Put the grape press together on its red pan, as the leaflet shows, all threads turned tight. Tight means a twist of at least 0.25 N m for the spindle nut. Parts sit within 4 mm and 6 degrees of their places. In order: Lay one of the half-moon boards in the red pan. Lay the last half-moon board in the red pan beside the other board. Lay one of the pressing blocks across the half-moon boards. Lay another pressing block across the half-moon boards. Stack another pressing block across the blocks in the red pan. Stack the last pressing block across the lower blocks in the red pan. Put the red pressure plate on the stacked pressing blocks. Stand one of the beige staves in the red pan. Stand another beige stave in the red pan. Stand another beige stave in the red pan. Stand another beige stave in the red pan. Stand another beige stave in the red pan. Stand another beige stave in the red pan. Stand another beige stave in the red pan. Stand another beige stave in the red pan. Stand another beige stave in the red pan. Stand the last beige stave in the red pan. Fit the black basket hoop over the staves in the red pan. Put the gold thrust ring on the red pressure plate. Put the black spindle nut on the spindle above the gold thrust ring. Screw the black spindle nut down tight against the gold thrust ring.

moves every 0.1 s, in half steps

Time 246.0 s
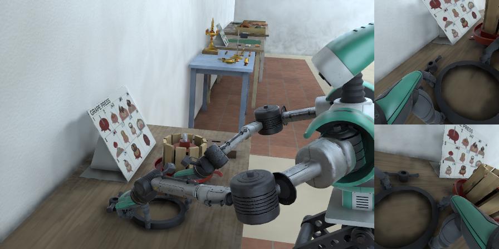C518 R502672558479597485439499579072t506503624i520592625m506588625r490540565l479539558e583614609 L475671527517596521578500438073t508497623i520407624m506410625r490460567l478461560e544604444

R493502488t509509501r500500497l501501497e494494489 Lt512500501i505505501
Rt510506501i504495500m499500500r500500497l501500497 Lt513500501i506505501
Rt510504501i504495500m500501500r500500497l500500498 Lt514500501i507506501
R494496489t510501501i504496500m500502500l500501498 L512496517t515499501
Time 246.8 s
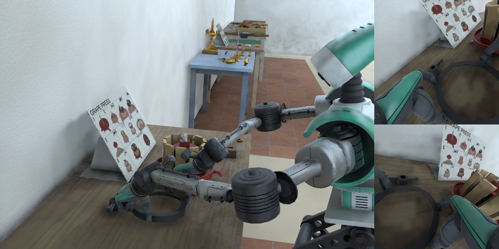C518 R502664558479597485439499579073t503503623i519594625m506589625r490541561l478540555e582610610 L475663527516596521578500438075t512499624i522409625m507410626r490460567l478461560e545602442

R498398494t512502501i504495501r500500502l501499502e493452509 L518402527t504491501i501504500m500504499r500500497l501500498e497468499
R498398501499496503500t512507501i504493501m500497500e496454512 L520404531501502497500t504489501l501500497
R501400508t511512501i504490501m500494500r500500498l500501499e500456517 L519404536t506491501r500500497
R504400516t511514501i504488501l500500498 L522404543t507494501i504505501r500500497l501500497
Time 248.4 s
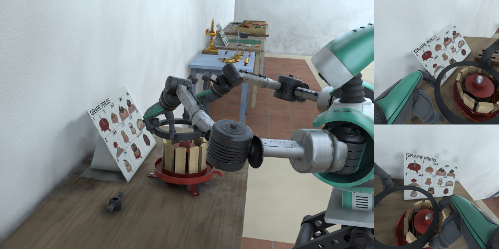C518 R516617604481597483434500575072t506504624i519595625m506588625r490541561l479540556e608592647 L490617573516596521582499443071t505495624i519406625m506413625r490458558l478459553e531586471

R520526574501494502500t509502501e560516536 L542526591503500501500t510500501i504504501r500501502l501501502
R517536558t509501501m500501500 L534536577503500501500m500498500r500501503l501501503
R510542533499494503500i504495501r500500501l500500501 L527546552t509501501r500500503l500501503
R502540512 L520542531r500500503
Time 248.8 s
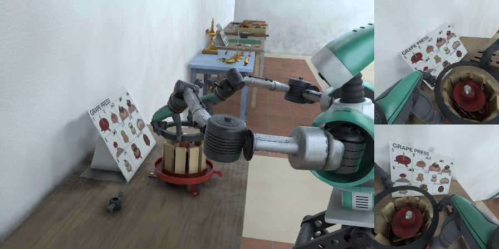C518 R521626621481597483433500574073t506503623i519594625m506588625r490541561l479540555e619596653 L495625589515597521583499445073t506496624i519406625m506411625r490459561l479460555e530587482

R499524496t509501501r500499502l500499501 L514526516t509498501
Rt509502501 Lt509495501i504505501m500502500r500500499
Rt509503501i504494500m500499500r499500500 Lt509494501i504506501r500500498l500499498
Lr500500497
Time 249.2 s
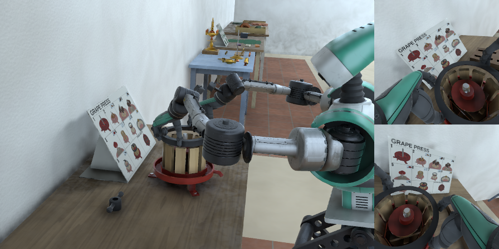C518 R521629622481597483432500574073t506503623i519594625m506589625r490541562l478539556e621598654 L495629590515596522583500445072t506496624i520406625m506412625r490459561l478460556e530588482

R496496489i504494501r500501498l500501499 Lt509496501i504505500r500499498
R495500487t509502501i504495501m501500500r500500499 L514498510503502501500t509498501m500499500
R497502486499496504500t509501501m501501500l501500500 L513502508t509499501i504504500
R499504485i504495501r500500501 L513504508t509500501r500501502l501500501
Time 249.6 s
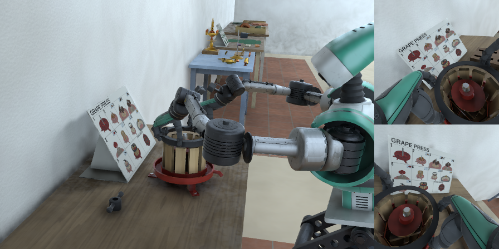C518 R521630622481597483432500573073t506503623i519594625m506588625r490541561l478540555e621598654 L495630590514597522583500445072t506496623i520406625m506412625r490458559l478460554e530589482

R498504488t509500501i504496501m500501500r500500502l501499501 L514504510i504503501m501499500l501501502
R496504489l500500502 L512506510t509500501r500501503
R496504489t509501501i504495501 L512506510m500499500l500501502
R496506489t509503501i504494500m500499500 L512506510t509499501
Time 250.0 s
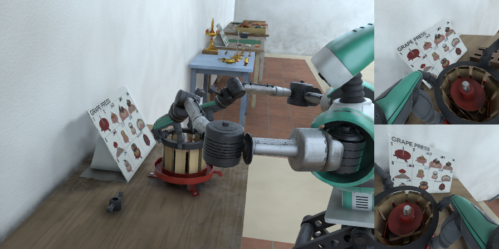C518 R521633622480597483432499573074t506503623i519594625m506589625r490541563l479540557e622599654 L495632590514597522583500445074t506497623i520406625m506411625r490459562l479461556e530590482

R496506489499498503500t509505502i504494501r500500498l500500498 L512506510t509496501i504504501m500501500
R496506489i504494501m500498500r500500497 L512508510t509494501i504505501m500502500r500499498l500499499
R497504486t509504501m500499500 L513508508l501499498
R495504487t509506501i504493501m500499500l501501499 L513508508r500500497l501499498
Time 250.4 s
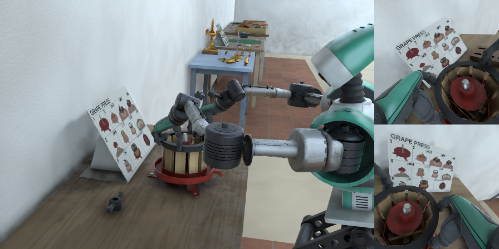C518 R521635622480597483432499574072t506503624i520594625m506588625r490541561l478540555e622600654 L495634590514597522583501445072t506496623i520406625m506412625r490459562l478460556e530591482

R496504489t509510501i504491501m500497500r500501498l501501498 L512506510t509497501r500500498l500499498
Rr500501497 Lt509499501i503505500m500499500r500500499l500500499
Rt508508501m500498500l500501498 Li503504500r500500501l500500501
Rt508505501i503492501m500501500r500501498l500501498 Lt509500501m500498500r500500502
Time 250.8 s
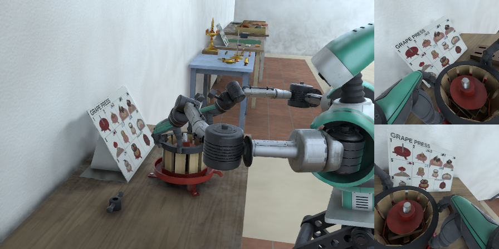C518 R521636622480596483432499574070t507504624i520594625m506585625r490542558l479541553e622601654 L496635589514597522583501445073t506497623i520406625m506412625r490459560l479460554e530591482

Rt508503501i503493501m500502500 Lr500500502l500501502
Rt508502501i503494501m500502500r499500500l501500500 L512496509t509500501i503503501r500500502l500500501
R502496493t509501501i503495501m500503500r500499502l501499502 L508496504t509501501i503502501m500498500l500500502
R506496500t509498501i503498500m500505500r500499504l500499503 L502496499t509503501i503500501m500496500r500501503
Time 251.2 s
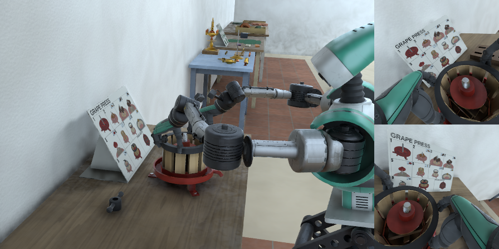C518 R521636622480596482432499573072t507503624i520594625m506588625r490542558l479541553e622601654 L495635589514597522583501445074t507497624i520406625m506410625r490459562l478460557e530592481

R510496505t508496500i502500500m500507500r500497505l501498506 L497496492t508504501i502499501m500495501r500501503l501501503
R512496510i502501500r500499506l500499505 L494496489i502499500m500496500r500500502
R514496514t505497500i502501500l500499504 L491498486t506503500i502499500r500500502e501494491
R512496515t502499500r500500502 L488496485
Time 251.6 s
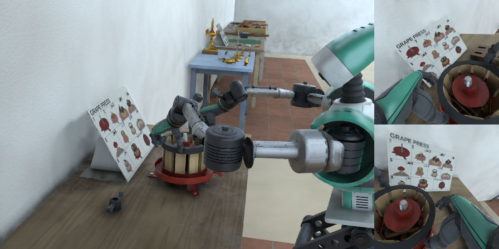C518 R523636624480596482431499573079t515500624i523594625m506594625r490540564l479539558e626601655 L494635588515596523583501444081t514501624i523405626m506405625r490460565l479461559e530591480

R509482514t500500501r500500502 L491478488t501500500
R509470514502500499500t499501500r500500501 L495464487499504503500t499499500
R518478532503502497500e520482508 L492460471497514503500
R531498557502506495500 L485470448493522505500
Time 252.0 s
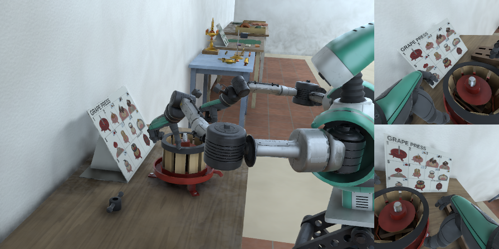C518 R526632628480597483432499573080t515500624i524595625m506594625r490540566l479539559e629598657 L492629583514597521580501440082t516502624i524404625m506405625r490460566l479461560e530589477

R543516582504506494500 L478474421492534507500
R553526600506508494500 L473476401490542508500
R558532609508508493500 L469480390489546510500e517500436
R559534610507508491500 L470484388490548512500e518500443
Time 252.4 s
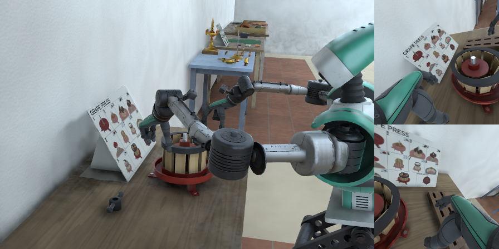C518 R537637648484598488436499577080t515500624i524595625m506594625r490540566l479539559e643598659 L487625564512599510560501420082t515501624i524404625m506405625r490460566l479461560e533589464

R557536611505508492500 L470484388491548512500e518504449
R557538611505510492500 L470488388491548512500e518506455
R557536611508510493500 L471490398493544511500e514504467
R557538611508508493500 L476494409495538510500e515504471
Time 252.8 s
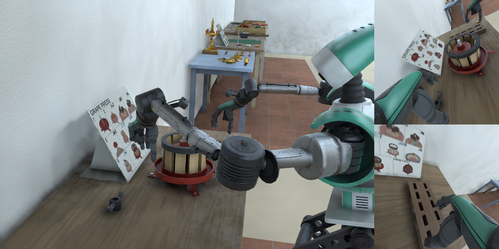C518 R548644669489599492440500580080t515500624i524595625m506594625r490540566l479539559e655597659 L481622543506600503533500406082t515501624i524404625m506405625r490460566l479461560e537590454

R557540611505508492500 L482502428496530508500
R559540610505508492500 L487506447498522507500
R557540611505510492500 L492506473497512503500
R557540609505510492500 L497500491498504501500
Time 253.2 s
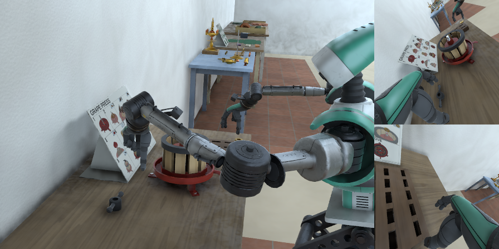C518 R563653696496600497445500584080t515500624i524595625m506594625r490540566l479539559e662597659 L477623529500600500513500401082t515501624i524404625m506405625r490460566l479461560e539591451

R551538601506508494500
R546536587506506494500
R535530568504506494500
R525526546503504497500
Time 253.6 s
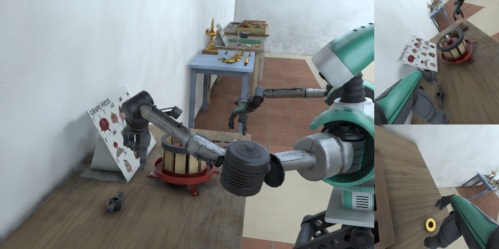C518 R573661715501600500450501586080t515500624i524595625m506594625r490540566l479539559e661598658 L477623529500600500513500401082t515501624i524404625m506405625r490460566l479461560e539591451

R513516523
R503506508
hold
hold
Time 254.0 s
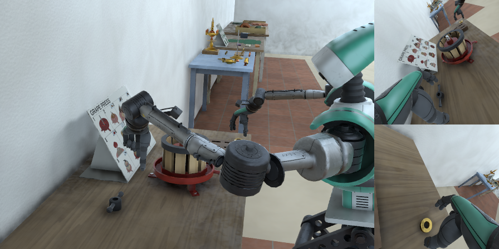C518 R574663718501600501450500587080t515500624i524595625m506594625r490540566l479539559e661599658 L477623529500600500513500401082t515501624i524404625m506405625r490460566l479461560e538591451

hold
hold
R504510492t500506500i500494500m500495500
R504522488501502497500
R504532492t500506500i500494500m500495500
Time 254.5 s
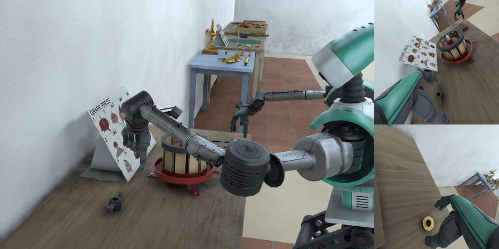C518 R575666717502600501451500587071t515504624i524590625m506591625r490540566l479539559e661599658 L477623529500600500513500401082t515501624i524404625m506405625r490460566l479461560e538591451

R501534497500500500500t500505500i500494500m500495500
R502532499m500495500
R502524499t500504500m500498500
Rt500509500i499496500m500497500r500500498l500500498
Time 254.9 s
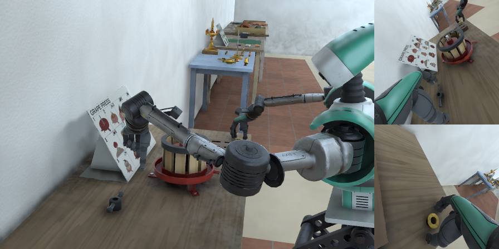C518 R575672716502600501451500587061t515509624i524584625m506586625r490540566l479539559e660601658 L477623529501600500513500401082t515501624i524404625m506405625r490460566l479461560e538591451

Rt500501500i500500501m500499500r500500501l501500500
R500502500t500499500i500501500r500500501l500500501
Rt500496500r500500501
Rt500502500i500498500m500497500
Rt500508500i500492500m500492500
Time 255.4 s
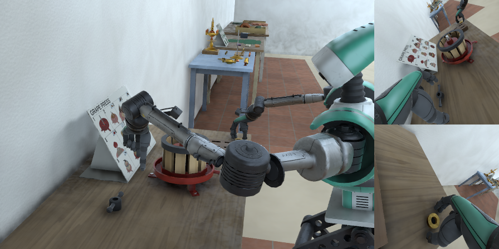C518 R575672716502600501451500587058t515511624i524584625m506584625r490540566l478539560e660601658 L477623529500600500513500401082t515501624i524404625m506405625r490460566l479461560e538591451

Rt500512500i500488500m500488500
Ri500488500m501488500
Rt500510500i500488500m501488500
Rt500510500i500495500m500495500
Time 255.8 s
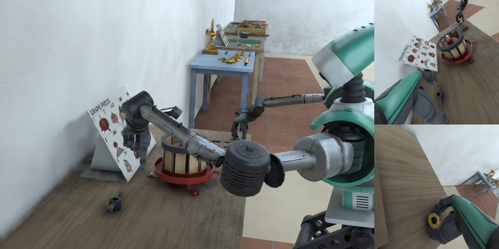C518 R575672716502600501451500587034t515520624i524570626m507570625r490540566l478539560e660601658 L477623528500600500513500401082t515501624i524404625m506405625r490460566l479461560e538591451

Rt500499500i500499500
Rt500503499i499498499m500499499l501500499
Rt501507498i499495499m500496498r500500497l501500497
Rt501512498i499494499m500495498
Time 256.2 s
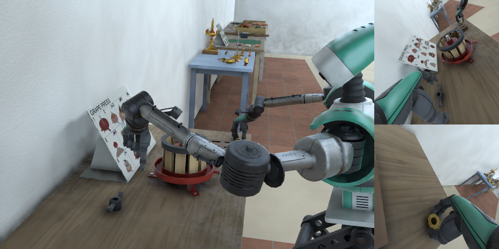C518 R575672716502600501451500587033t515520624i523569625m506568625r490540565l479539559e660601658 L477623529501600500513500401082t515501624i524404625m506405625r490460566l479461560e538591451

Rr500500497l501500497
Rt501513498i500494499m500495499r500500497l501500497
Rt501512498i500493499r500500497
R500498500m500494499r500500497l500500498
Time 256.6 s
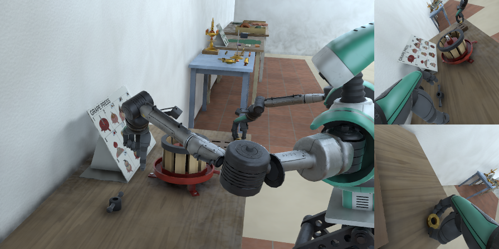C518 R575672716502600501451500587032t515521624i524568626m507568625r490540561l480539555e660601658 L477623529500600500513500401082t515501624i524404625m506405625r490460566l479461560e538591451

R499478496r500500497l500500498 L500500500
R495452491
R484432474500502500500r500501498l500501498
R470422451
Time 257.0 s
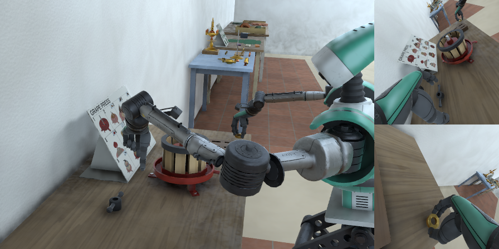C518 R573664714502600501451500587031t515521624i524568626m507567626r491540558l479540553e662599658 L477623529500600500513500401082t515501624i524404625m506405625r490460566l479461560e539591451

R456424426500504500500e491484503
R447428411500504500500r499501499l500501499e482484504
R441436400500504500500
R437442395499504498500
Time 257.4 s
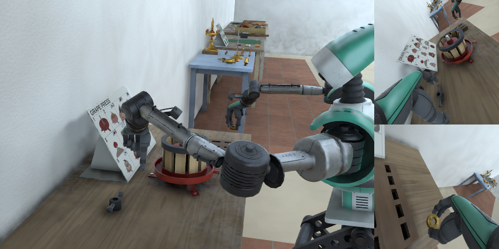C518 R563649696501600502454499589031t515521624i524568626m507567626r490541557l479541551e658597659 L477623529501600500513500401082t515501624i524404625m506405625r490460566l479461560e538592451

R436446393499504498500r500501499l500501499
R435452392497504499500
R435456392498504501500
R435460392500504500500
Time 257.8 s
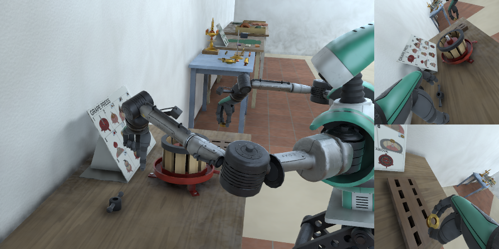C518 R549639674501600501457500590031t515521624i524568626m507567626r490542556l478542551e644597659 L477623529500600500513500401082t515501624i524404625m506405625r490460566l479461560e538591451

R435462390500504500500e408494486
R435462390499506498500e403488480
R435462390499506498500e400488470
R435464390e399490462
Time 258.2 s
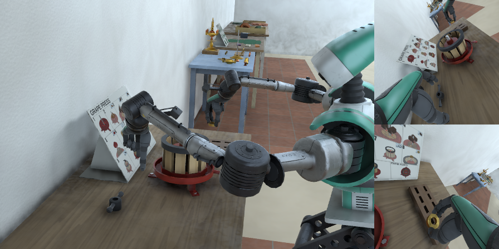C518 R535631651502600502460499592031t515521624i524568626m507567626r490542556l478542551e624596655 L477623529500600500513500401082t515501624i524404625m506405625r490460566l479461560e538591451

R435466392500504500500e402488452
R437470391500504500500e403486444
R436468389498504501500e406480434
R437476391498504501500e415466429
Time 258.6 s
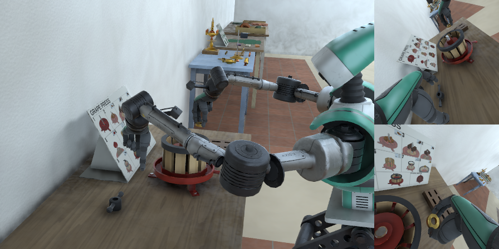C518 R521624627502600501463500593031t515521624i524568626m507567626r490542556l478542551e603592643 L477623529500600500513500401082t515501624i524404625m506405625r490460566l479461560e538591451

R443480401500504500500e427454427
R450488416500504500500e441458430
R464502436e457484445
R476512458e472502463
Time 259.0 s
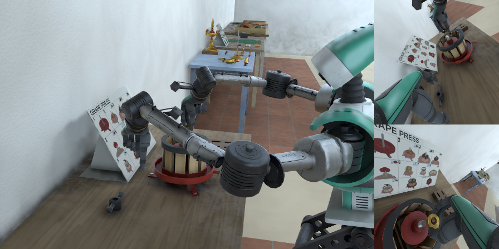C518 R510622609502600501466499594031t515521624i524568626m507567626r490542556l478542551e590585629 L477623528501600500513500401082t515501624i524404625m506405625r490460566l479461560e538591451

R488512479e484502480
R495504493501500502500
hold
hold
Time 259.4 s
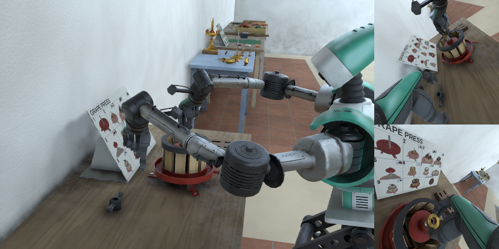C518 R508624607502600502466499594031t515521624i524568626m507567626r490542556l478542551e588585626 L477623529500600500513500401082t515501624i524404625m506405625r490460566l479461560e538591451

R501502502501500502500
R499504504
R501508504501500502500
R501510502
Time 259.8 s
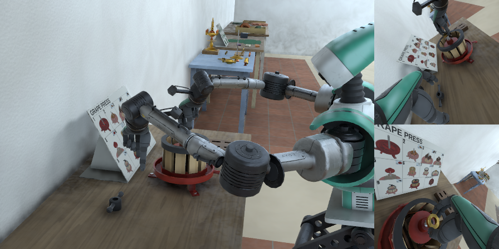C518 R508625607500600502466498594031t515521624i524568626m507567626r490542556l478542551e589586627 L477623529501600500513500401082t515501624i524404625m506405625r490460566l479461560e538591451

R500512500
R500512500
R502516499
R502520499
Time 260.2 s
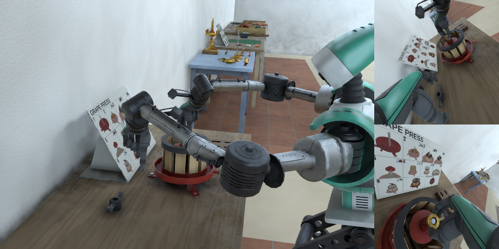C518 R508628607500600502466498594031t515521624i524568626m507567626r490542556l478542551e589587627 L477623528501600500513500401082t515501624i524404625m506405625r490460566l479461560e538591451

R500522500
R500518500
R500512500
R500508500
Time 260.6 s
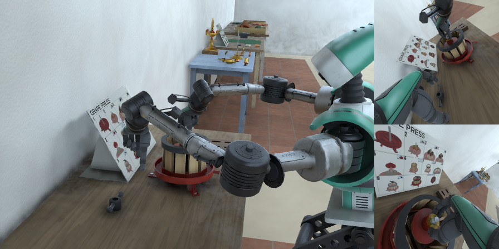C518 R508632607500600502466498594031t515521624i524568626m507567626r490542556l478542551e589590628 L477623529501600500513500401082t515501624i524404625m506405625r490460566l479461560e538591451

hold
hold
hold
Rt500506499i499497499m500497499 L492512507500488500500t500494500i500505500m500506500
